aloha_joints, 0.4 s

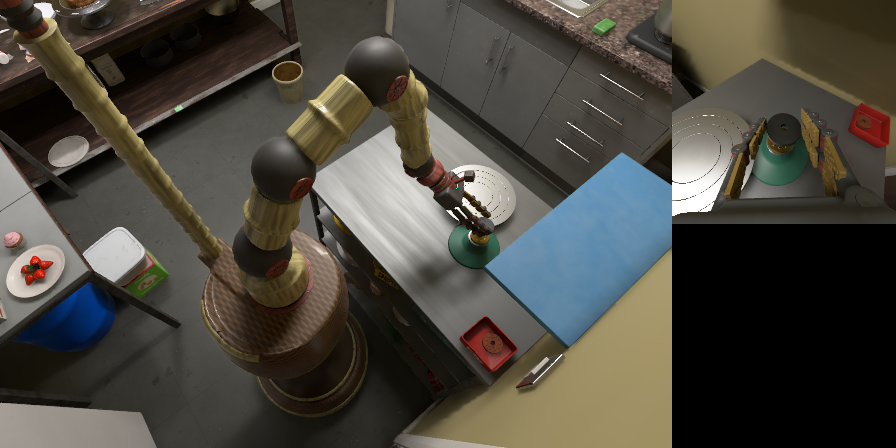R joints 12 26 30 107 77 -47 146, 557 -310 157, 21 -77 -60, -91 -38 17, 56. Torso joints 329. Base. Camera -89 -377 1146, 32 35 -88, 66 -75 -6
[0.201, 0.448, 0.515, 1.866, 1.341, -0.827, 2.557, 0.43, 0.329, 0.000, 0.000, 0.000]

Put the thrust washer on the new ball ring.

[0.219, 0.453, 0.524, 1.855, 1.308, -0.820, 2.565, 0.35, 0.329, 0.000, 0.000, 0.000]
